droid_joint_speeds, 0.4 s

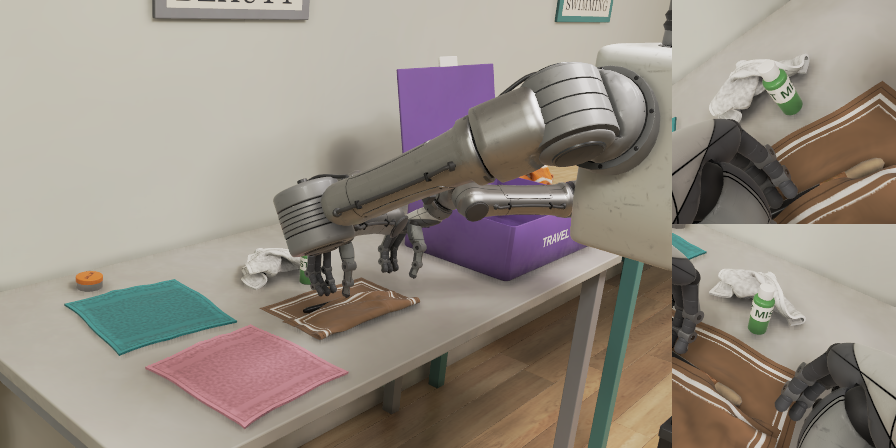R joints 33 39 -55 107 27 -68 72, 609 -121 70, -14 24 -96, 99 0 -14, 54, tips 13 17 134, 25 86 135, 7 87 135, -12 86 132. L joints 54 30 -76 92 35 -70 81, 642 36 53, -21 -6 -98, -98 0 21, 31, tips 15 -28 135, 25 -74 136, 6 -75 136, -11 -74 131. Torso joints 827. Base. Camera -357 1099 667, 66 -69 -31, -71 -71 7

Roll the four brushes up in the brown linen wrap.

[0.15, -0.16, -0.13, -0.29, -0.29, 0.05, -0.01, 0.59, 0.002, 0.013, 0.000, 0.000, -0.016, 0.000, 0.000, -0.014, 0.000, 0.000, -0.009, 0.000, -0.08, 0.16, 0.03, 0.05, -0.28, 0.18, 0.02, 0.68, -0.001, 0.005, 0.000, 0.000, -0.001, 0.000, 0.000, -0.005, -0.001, 0.000, -0.005, 0.000, 0.001, 0.000, 0.000, 0.000]
